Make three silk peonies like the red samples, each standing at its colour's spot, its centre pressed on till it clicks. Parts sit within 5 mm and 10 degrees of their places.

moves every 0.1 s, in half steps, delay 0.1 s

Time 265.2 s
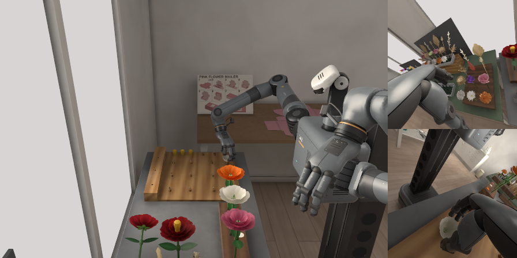C525 R544715624500600500537500407050t517513624i526579625m506580625r487540565e608625645 L568612399500600500580500560096t517513622i529394623m506393625r482393621e649626403

R501464498t500502500i500499500m500498500r500501499
R499458493t500502500i500498500
R496458476t500502500i500498500m500498500r500500502
R497476474t500502500m500499500
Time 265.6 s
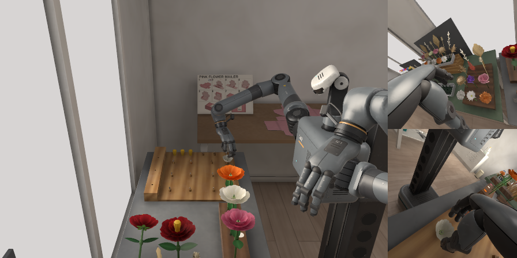C525 R544707623500600500537500407047t517515624i526578625m506578625r487541564e611623645 L568612399500600500580500560096t517513622i529394623m506393625r482393621e649626403

Rt500501500
Rt500502500i500499500m500499500
Rr500500499
Rt500501500r500500501
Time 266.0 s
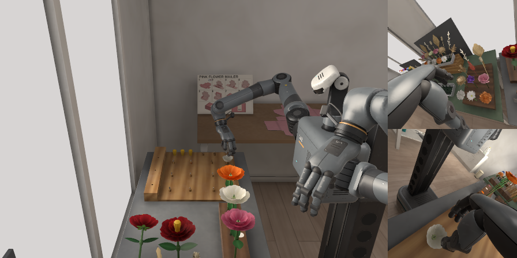C525 R544705620500600500537500407044t517516624i526577625m506577625r487540566e611623645 L568612399500600500580500560096t517513622i529394623m506393625r482393621e649626403

hold
Rt500499500i500501500m500501500r500500501
R502498505t500493500i501507500m500507500
R502496514t500490500i501509500m500509500
R502496519t500492500i501508500m500508500
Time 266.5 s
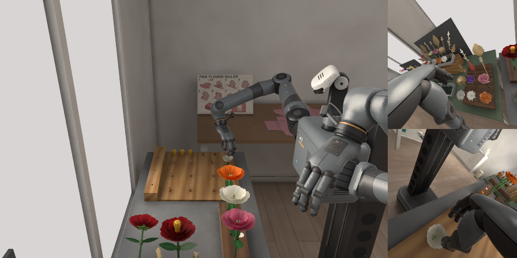C525 R544705620500600500537500407046t517516624i526578625m506578625r487540567e611623645 L568612399500600500580500560096t517513622i529394623m506393625r482393621e649626403

R501496516
R502498510
hold
hold
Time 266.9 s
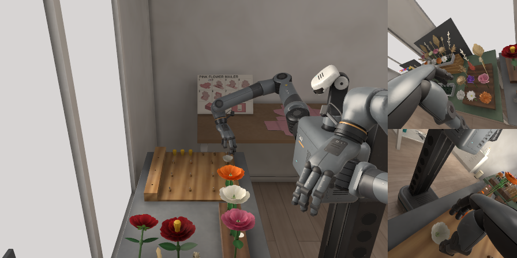C525 R544704623500600500537500407061t517508624i527586625m506586625r487540567e612622645 L568612399500600500580500560096t517513622i529394623m506393625r482393621e649626403

R500508500
R500518500500498500500
R500528500
R500534500
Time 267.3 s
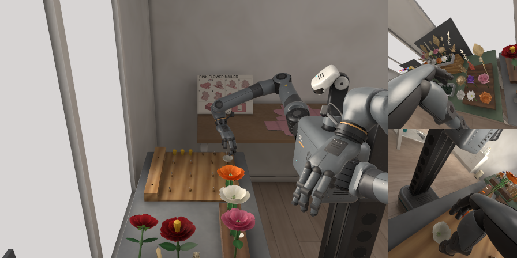C525 R544707623500600500538500408061t517508624i527586625m506586625r487540567e610623645 L568612399500600500580500560096t517513622i529394623m506393625r482393621e649626403

R500536500
R500532500t500503500i500498500m500497500
R500524500t500505500i499492500m500495500
R500514500i499490500m500495500
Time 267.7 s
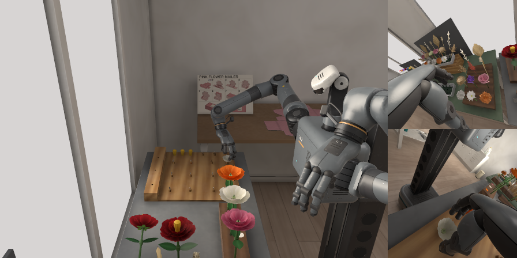C525 R544713624500600500538500407061t517508624i527586625m506586625r487540567e608625645 L568612399500600500580500560096t517513622i529394623m506393625r482393621e649626403

R500506500t500504500i500495500m500495500
Rt500504500i500497500m500495500
Rt500500499m500499500
Rt500501500r500500498
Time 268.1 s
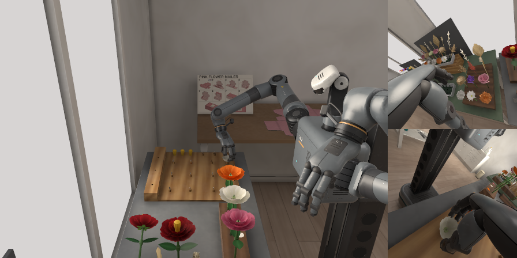C525 R544715624500600500538500408049t517513624i526578625m506579625r487540567e607625645 L568612399500600500580500560096t517513622i529394623m506393625r482393621e649626403

hold
R500500500t500503500i500498500m500499500r500500498
hold
Rr500500499
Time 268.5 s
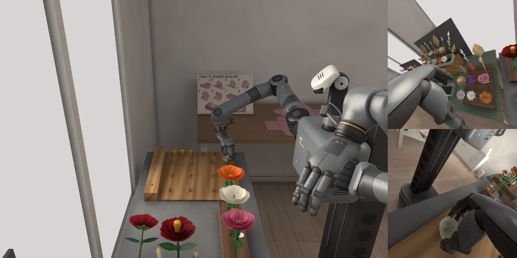C525 R544715624500600500538500408049t517513624i526577625m506579625r487540565e608625645 L568612399500600500580500560096t517513622i529394623m506393625r482393621e649626403

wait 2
Rt500501500i500499500
Rt500500501i500501500
Rt500499500m500501500
Rt500498500i500502500m500502500
Rt500498500i500503500m500503500
Rt500497500i500503500m500504500
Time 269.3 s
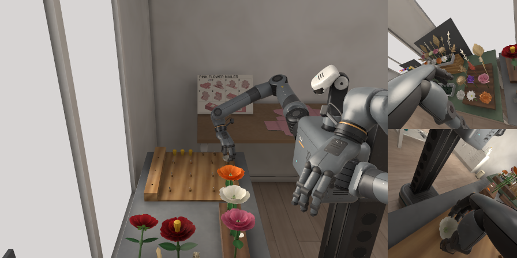C525 R544715624500600500538500408051t517511624i526578625m506580625r487540564e608625645 L568612399500600500580500560096t517513622i529394623m506393625r482393621e649626403

Ri501506500m500504500r500500501
Rr500500502
hold
hold
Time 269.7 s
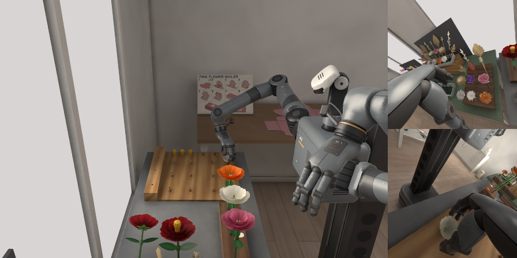C525 R544715623500600500538500408058t517509624i527583625m506584625r487540565e608625645 L568612399500600500580500560096t517513622i529394623m506393625r482393621e649626403

R501500498
R502500496
R502500496
hold
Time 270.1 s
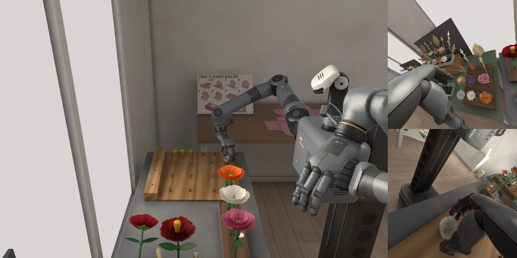C525 R545715623500600500538500408059t517509624i527584625m506584625r487540566e608625645 L568612399500600500580500560096t517513622i529394623m506393625r482393621e649626403

hold
Rt500503500i500498500m500497500
Rt500505500i500496500m500495500
Rm500495500
Rt500504500i500496500m500495500
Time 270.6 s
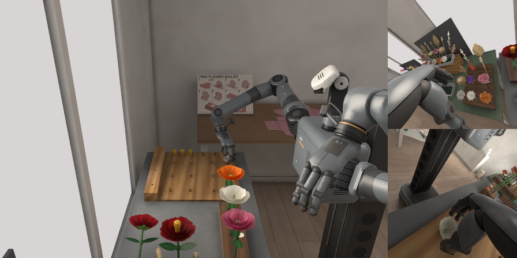C525 R545715623500600500538500408052t517512624i527581625m506580625r487540566e608625645 L568612399500600500580500560096t517513622i529394623m506393625r482393621e649626403

Rt500504500i500495500m500496500
Rt500499500i500499500m500499500
Rt500501500r500500499
hold
